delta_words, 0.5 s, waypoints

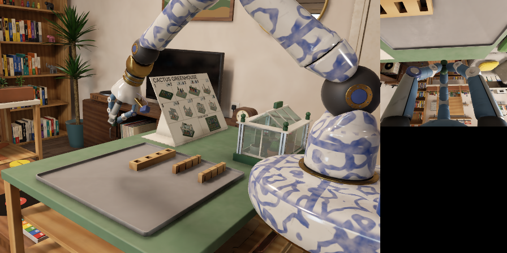R -222 243 986, -41 85 32, -88 -27 -39, 10, tips 0 -12 145, 11 7 145, -11 7 145. Base. Camera 410, 1 25 97, 100 -6 0

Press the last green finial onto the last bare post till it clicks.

R right 105 up 37 away 60 cw 1 open 10t500524484i470482476m529482477 B500500500
